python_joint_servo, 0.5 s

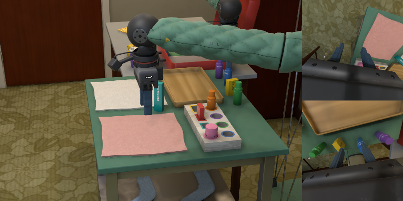R joints 57 40 -100 129 50 -83 94, 438 -68 113, 0 0 -100, 0 -100 0, 50. L joints 45 48 -45 86 61 -95 24, 834 454 213, 0 0 -100, 0 -100 0, 50. Torso joints 901. Camera 1027 1651 805, -15 -89 -43, -98 18 -1
right.servo_j([0.996, 0.701, -1.748, 2.256, 0.869, -1.450, 1.641])
right.gripper.move(0.050)
left.servo_j([0.785, 0.841, -0.782, 1.495, 1.064, -1.660, 0.425])
left.gripper.move(0.050)
torso.move(0.901)

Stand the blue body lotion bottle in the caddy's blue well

right.servo_j([0.980, 0.764, -1.765, 2.299, 0.839, -1.437, 1.631])
left.servo_j([0.785, 0.840, -0.782, 1.490, 1.064, -1.659, 0.422])
